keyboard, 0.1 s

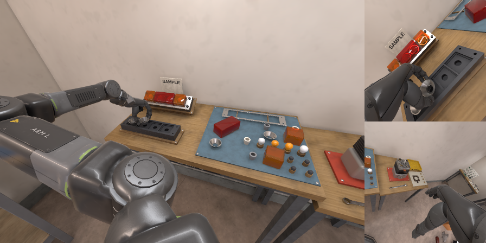R 395 147 2, 0 100 0, 93 0 36, 96, tips 15 -12 123, 21 106 124, 4 106 125, -13 107 122, -28 104 102. L -221 417 587, 0 100 0, -59 0 -81, 45, tips 15 -15 124, 24 -75 125, 6 -75 125, -10 -41 61, -22 -41 55. Base. Head 69 36. Camera 485, -4 60 80, 100 7 0

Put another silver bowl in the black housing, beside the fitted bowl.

L> a1 f2 x15
